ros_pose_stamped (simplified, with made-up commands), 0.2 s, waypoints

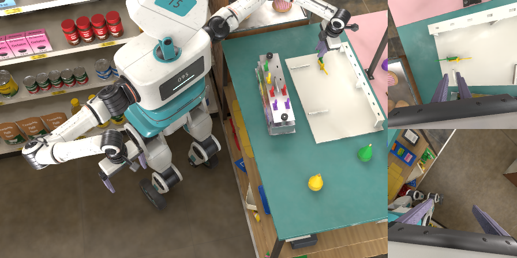R 260 -360 287, 0 0 -100, 0 -100 0, 128. L 264 668 134, -22 3 -98, 85 -49 -20, 25. Base. Camera 964 -540 1728, -42 29 -86, 64 76 -6
right_pose: {position: {x: 0.2601, y: -0.3602, z: 0.2869}, orientation: {x: -1.000, y: 0.000, z: 0.000, w: 0.000}}
right_gripper: {position: 0.1280}
left_pose: {position: {x: 0.2637, y: 0.6677, z: 0.1336}, orientation: {x: -0.858, y: -0.503, z: 0.086, w: 0.068}}
left_gripper: {position: 0.0249}
base: {forward: 0.0000, left: 0.0000, turn_left: 0.000}

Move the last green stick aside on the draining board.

left_pose: {position: {x: 0.2662, y: 0.7033, z: 0.1116}, orientation: {x: -0.857, y: -0.504, z: 0.075, w: 0.077}}
